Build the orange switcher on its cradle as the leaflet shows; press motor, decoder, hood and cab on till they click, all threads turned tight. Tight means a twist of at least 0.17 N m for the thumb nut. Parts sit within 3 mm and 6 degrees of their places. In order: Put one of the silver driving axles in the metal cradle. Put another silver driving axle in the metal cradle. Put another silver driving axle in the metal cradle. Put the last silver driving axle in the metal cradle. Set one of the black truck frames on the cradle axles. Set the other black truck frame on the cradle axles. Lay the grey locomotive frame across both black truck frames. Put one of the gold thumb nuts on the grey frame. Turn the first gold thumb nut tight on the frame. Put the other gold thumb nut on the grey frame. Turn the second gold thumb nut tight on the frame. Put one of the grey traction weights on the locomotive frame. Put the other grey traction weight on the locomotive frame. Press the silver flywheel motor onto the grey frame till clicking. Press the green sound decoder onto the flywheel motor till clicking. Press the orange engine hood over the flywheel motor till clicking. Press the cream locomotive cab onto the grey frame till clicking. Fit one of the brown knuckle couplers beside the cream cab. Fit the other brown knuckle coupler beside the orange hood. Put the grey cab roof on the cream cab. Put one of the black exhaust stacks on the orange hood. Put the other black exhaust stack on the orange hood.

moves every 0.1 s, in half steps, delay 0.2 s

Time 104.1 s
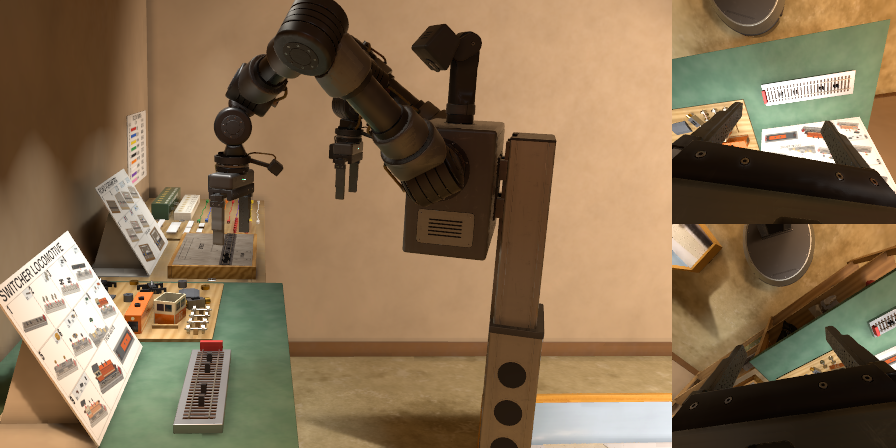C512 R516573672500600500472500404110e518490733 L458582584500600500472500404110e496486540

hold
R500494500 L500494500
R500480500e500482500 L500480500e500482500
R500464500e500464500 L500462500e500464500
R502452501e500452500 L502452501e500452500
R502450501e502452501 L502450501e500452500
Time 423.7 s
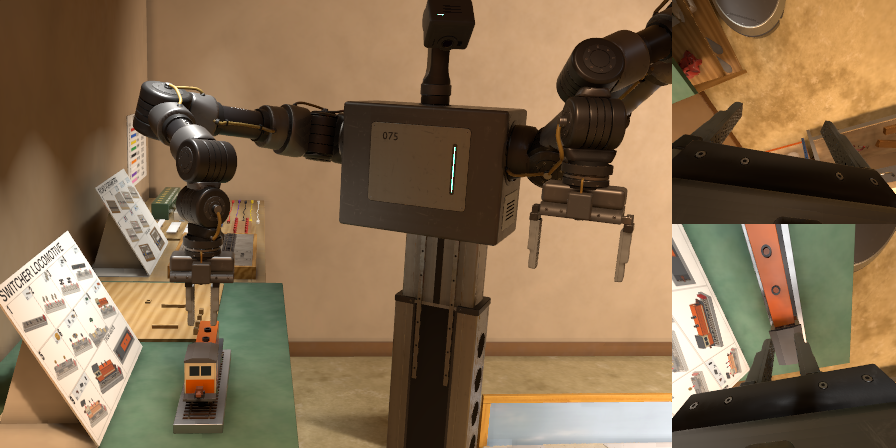C512 R449615556500600500599500510029e417523605 L597569497500600500589500454110e647474526

R468512613e460506600
R463510612
R459510611
R455512610
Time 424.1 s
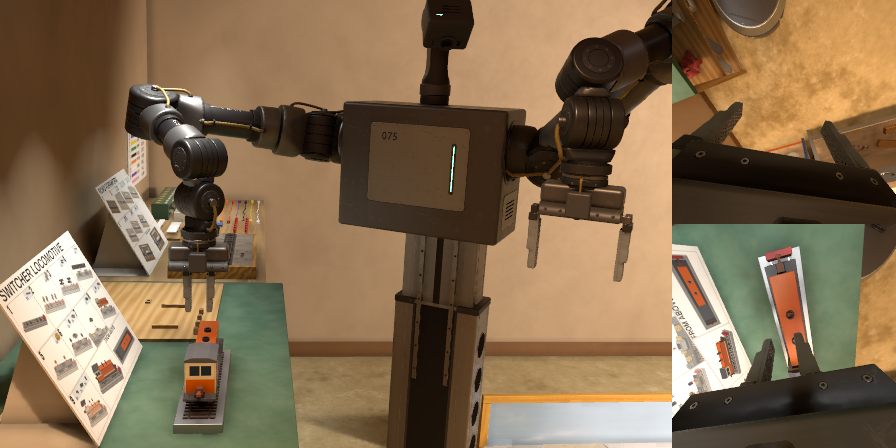C512 R442617579500600500599500510029e409524626 L596569497500600500589500454110e647475526

R447514605
R441512603
R433512598
R428514594
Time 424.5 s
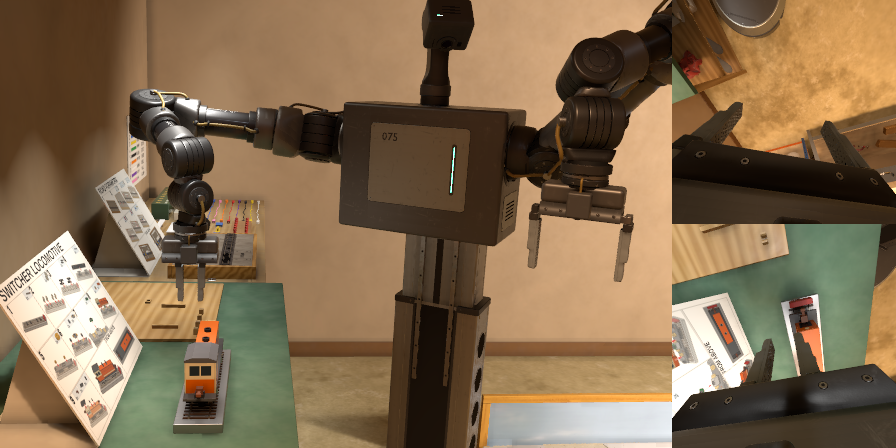C512 R433619600500600500599500510029e405529653 L596569497500600500589500454110e647475526

R420516585
R412516579
R407516568
R401516559
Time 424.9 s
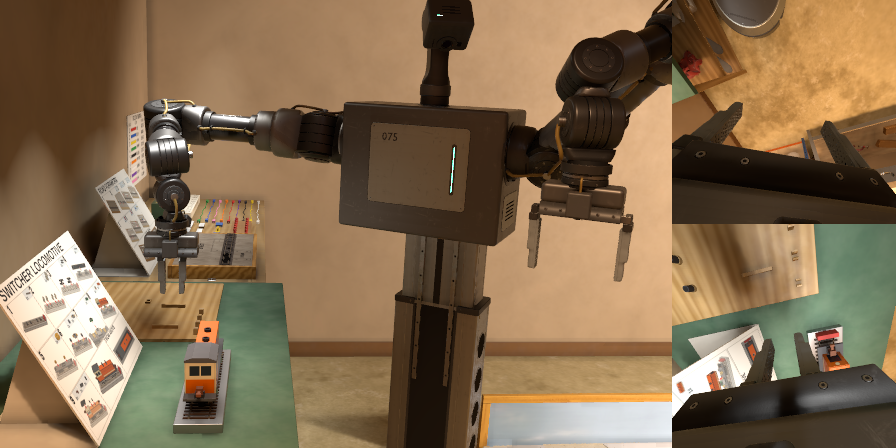C512 R417622619500600500599500510029e408535677 L596569497500600500589500454110e647475526

R393514551
R389512543
R394514530500502502500
R402520522
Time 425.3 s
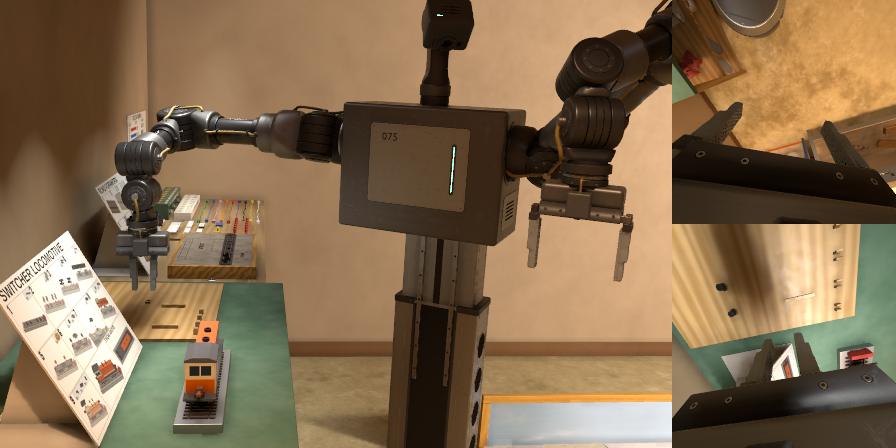C512 R400625630501600500599499510029e411538686 L596569497500600500589500454110e647475526

R425536512
R446548507
R470554503
R487548499
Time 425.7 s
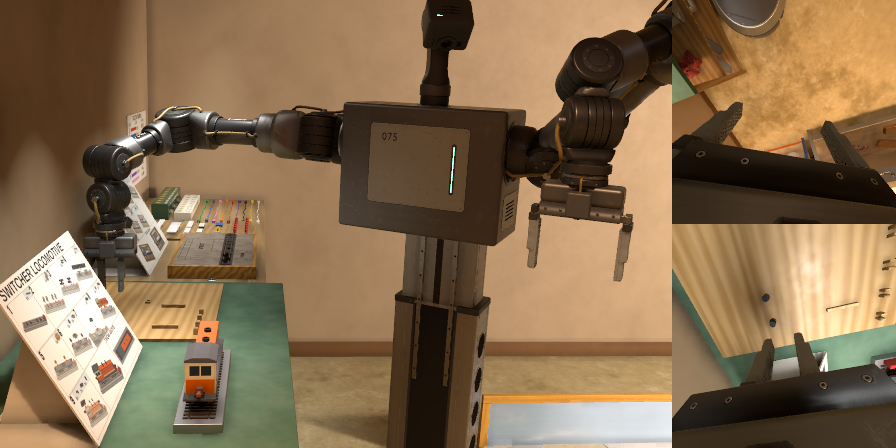C512 R381629636501600500600499510029e410538683 L596569497500600500589500454110e647475526

R497536497
R501522498
R502510500
R500504500
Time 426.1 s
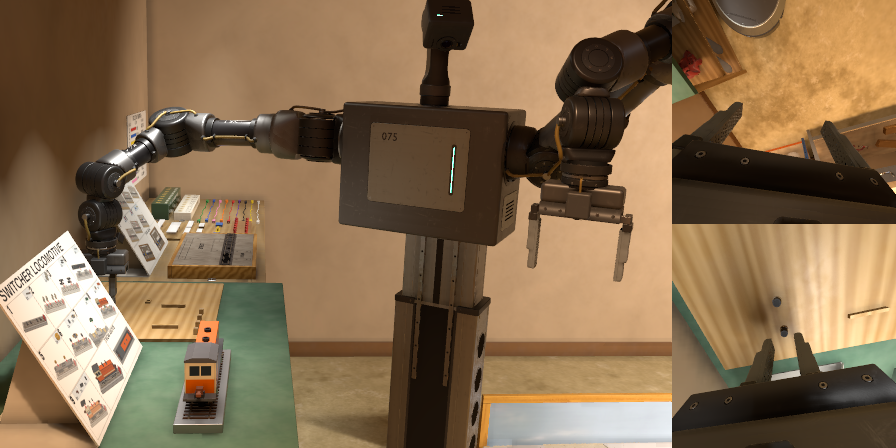C512 R377639636500600500600500510029e409539678 L596569497500600500589500454110e647475526

hold
hold
hold
R500514498
R499530496
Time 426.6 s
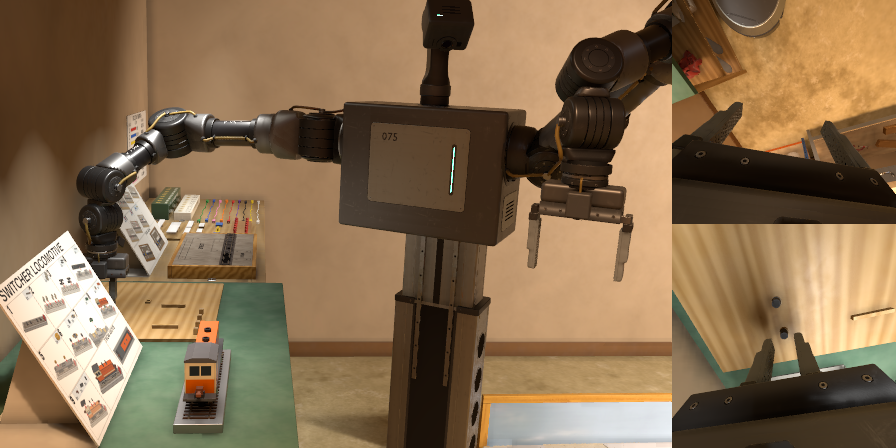C512 R377641636500600500600500510029e409540678 L596569497500600500589500454110e647475526

R500538498
R500536498
R500526500
R500516500
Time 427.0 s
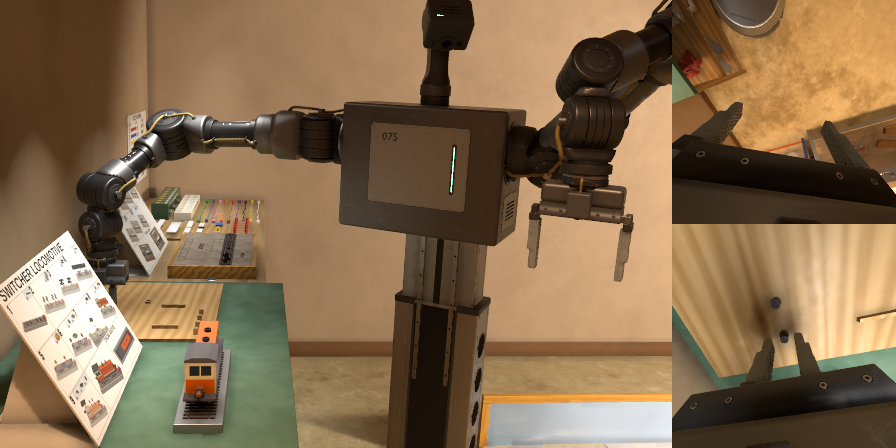C512 R377645635500600500600500510029e408541675 L596569497500600500589500454110e647475526

hold
hold
hold
R500500500500500500471
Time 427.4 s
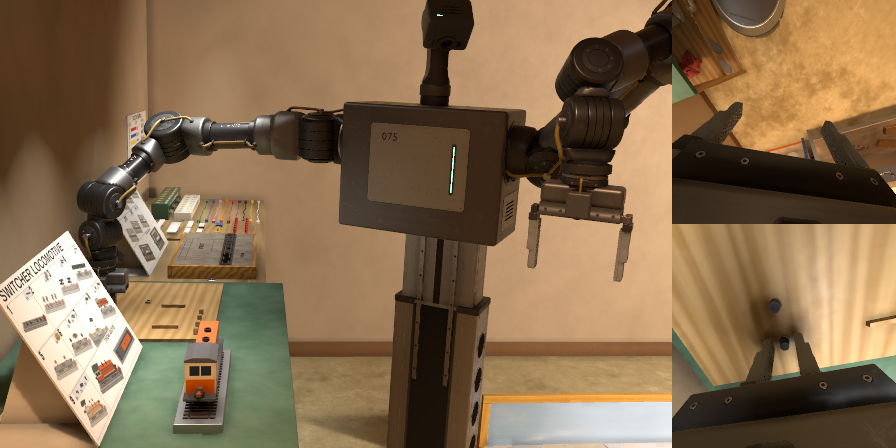C512 R377649635500600500600500510029e407542673 L596569497500600500589500454110e647475526

hold
hold
hold
hold
hold
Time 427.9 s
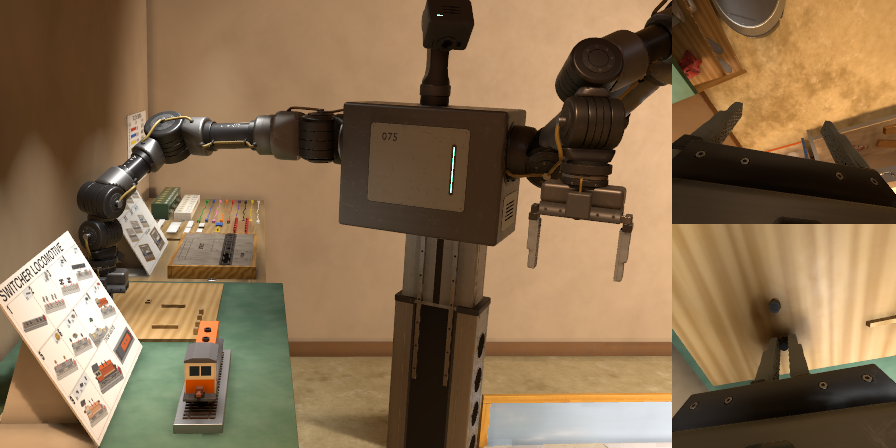C512 R377649635500600500600500510012e407542673 L596569497500600500589500454110e647475526

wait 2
R502490500
R504480501
R516468500
R534462498
R562460493
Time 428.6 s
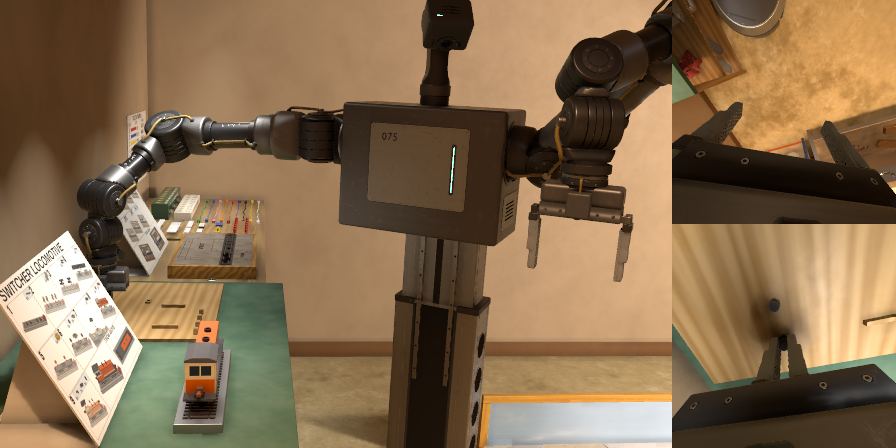C512 R377648635500600500600500510011e408542675 L596569497500600500589500454110e647475526

R586466489
R601470482
R604474473
R601474457
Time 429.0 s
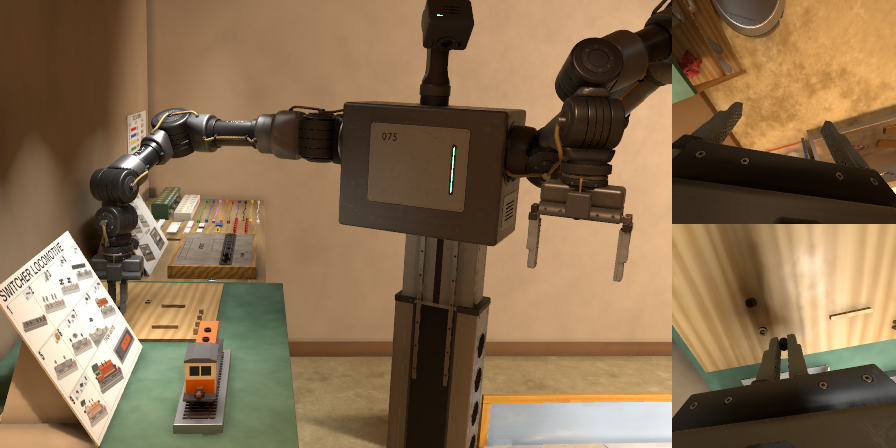C512 R391639634499600500600501509011e410540683 L596569497500600500589500454110e647475526

R595476442
R589478427e476490428
R583478416e474484408
R575476412
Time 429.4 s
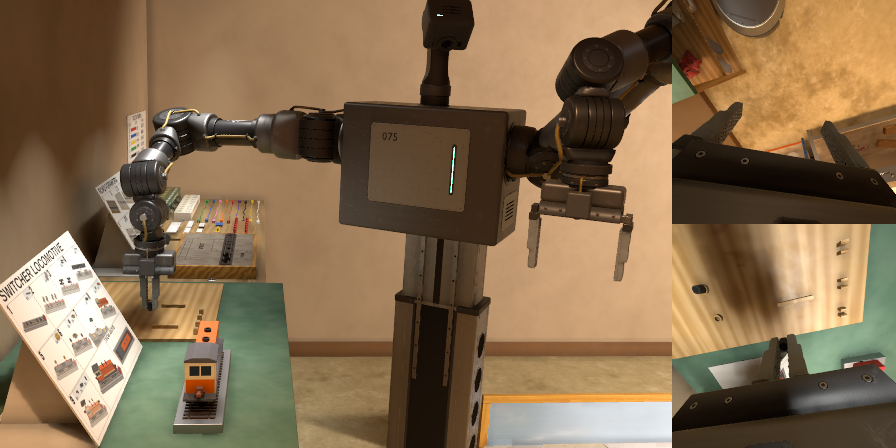C512 R408635626499600500600501509011e409539681 L596569497500600500589500454110e647475526

R571476411
R568476405
R563478404
R561478403
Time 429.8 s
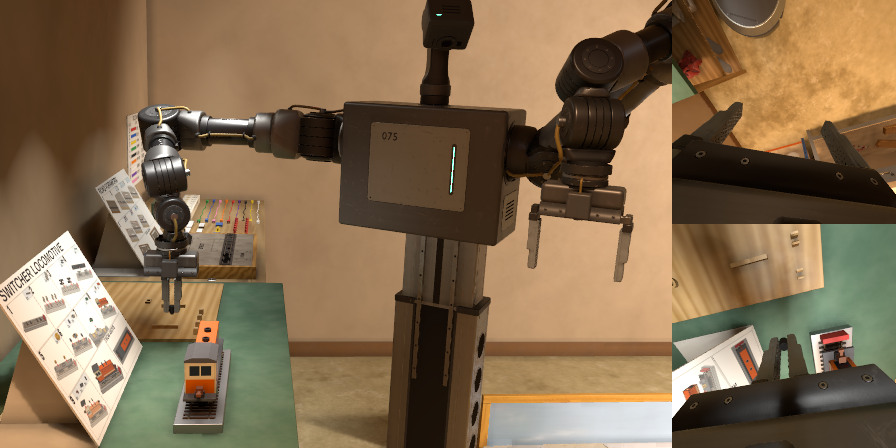C512 R424630609500600500600500510011e405537660 L596569497500600500589500454110e647474526

R558478401e517478374
R556476400e525462375
R555478402e531464383
R549482412e535478399
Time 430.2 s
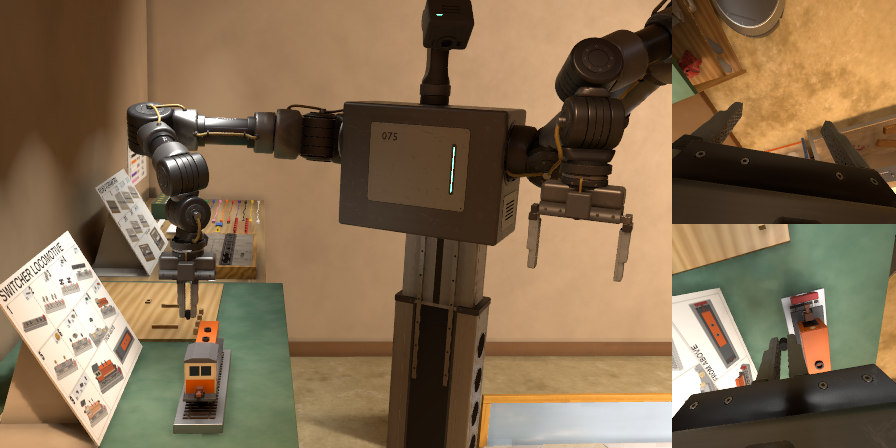C512 R436626589500600500600500509011e406534635 L596569497500600500589500454110e647474526

R539490425
R529494442
R520504462
R509508479
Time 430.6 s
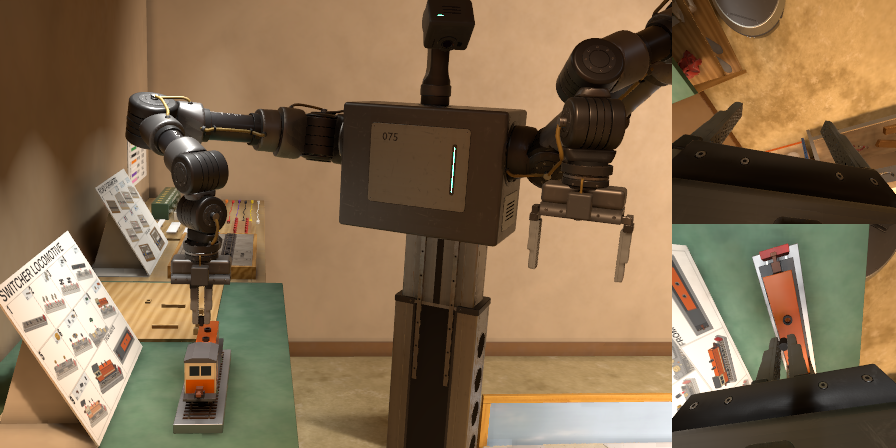C512 R446622571500600501600500510011e412528614 L597569497500600500589500454110e647474526

R506508490
hold
R500504500
hold
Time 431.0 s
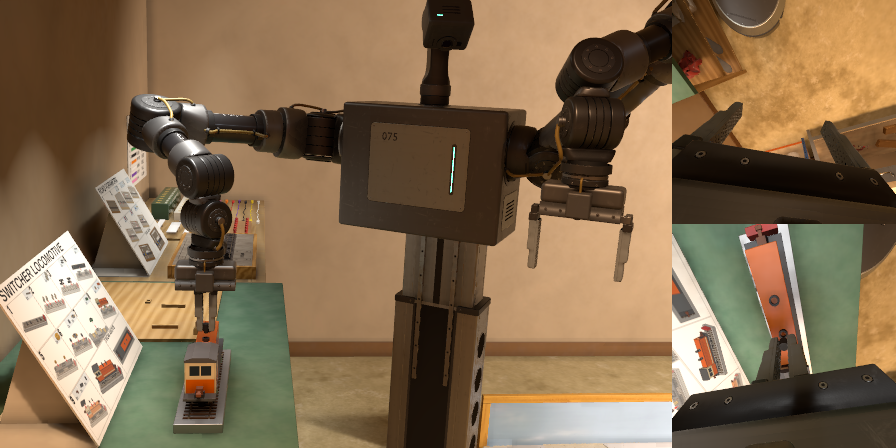C512 R449623565500600500600500510011e415529608 L596569497500600500589500454110e647474526

hold
hold
R499502506
R498504509
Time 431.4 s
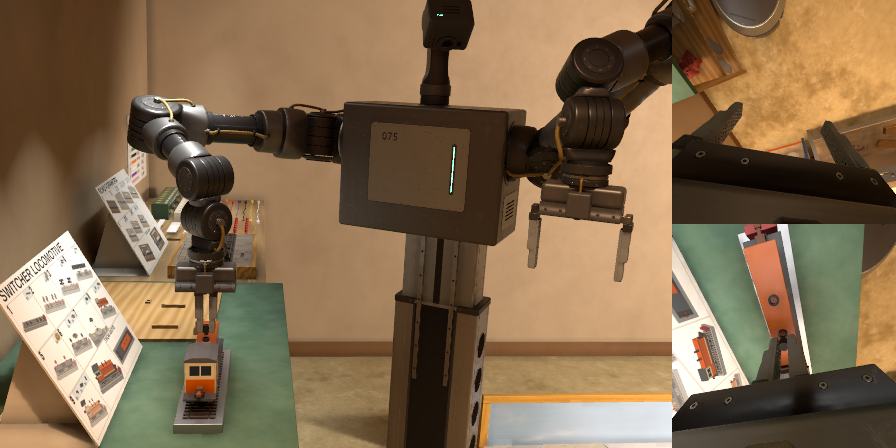C512 R449624565500600500600500510011e415530608 L596569497500600500589500454110e647474526

R498504509
R499504502
hold
R500502500
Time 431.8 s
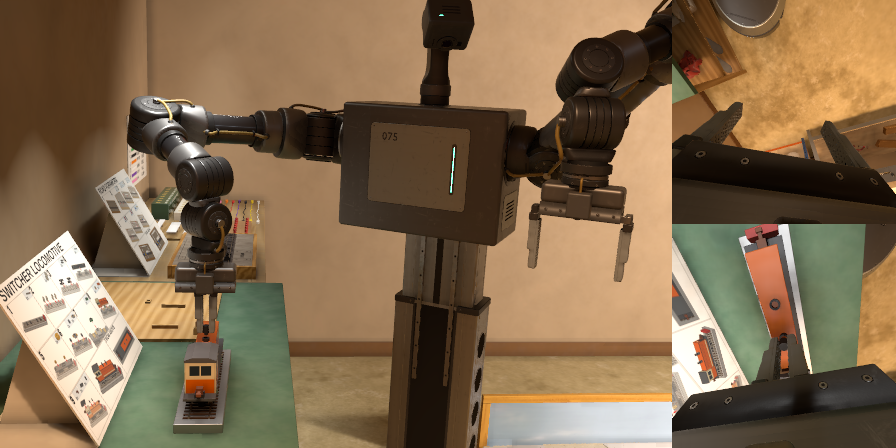C512 R449624567500600500600500510011e414530609 L596569497500600500589500454110e647474526

hold
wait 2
R500502500
R502504500
R501504498
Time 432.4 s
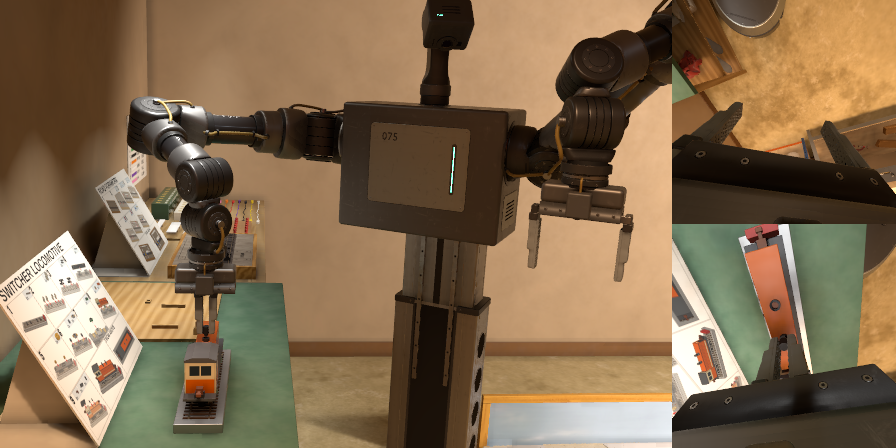C512 R449625567500600500600500510011e414531609 L596569497500600500589500454110e647474526

R501504498
hold
R500502500
R500504500
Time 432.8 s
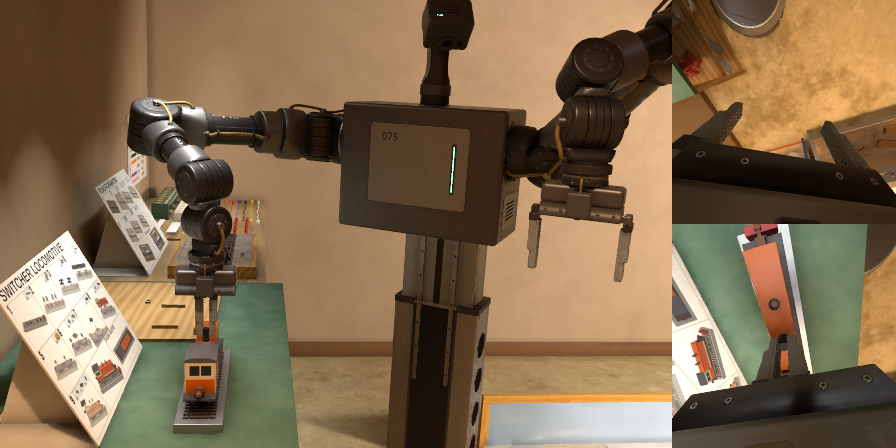C512 R449626566500600500600500510011e414531609 L596569497500600500589500454110e647474526

R500506500
R500506502
R500504502
hold
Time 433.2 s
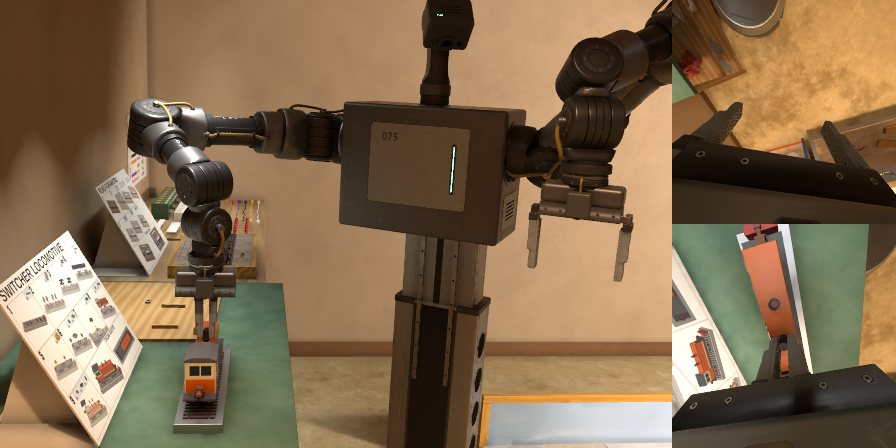C512 R449627566500600500600500510011e415532609 L596569497500600500589500454110e647474526

hold
hold
R500500502500500500512
hold
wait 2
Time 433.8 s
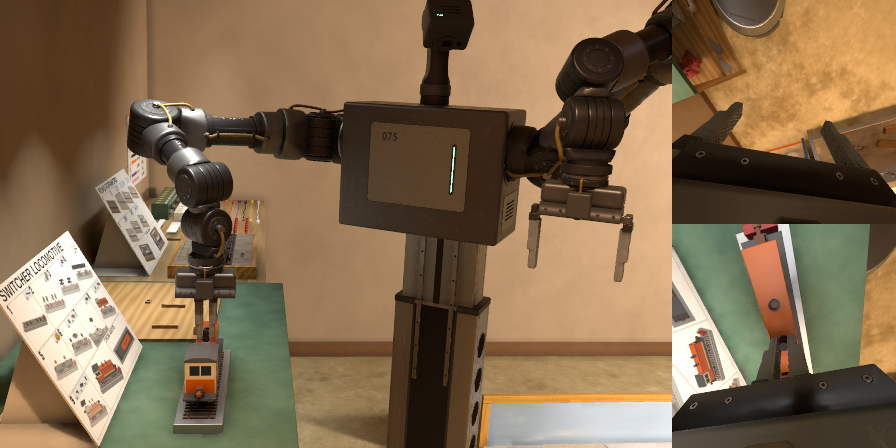C512 R449627566500600500600500510011e414532609 L596569497500600500589500454110e647474526

R500500500
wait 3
R500490500
R500480502500500500506
R496464507
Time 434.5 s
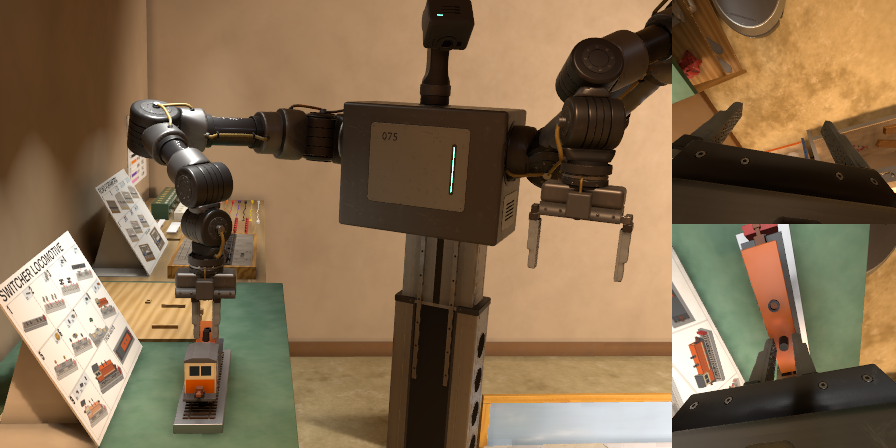C512 R449627566500600500600500510023e414532609 L596569497500600500589500454110e647474526

R490456517
R476460537e481470548
R463474558e475478568
R451492578
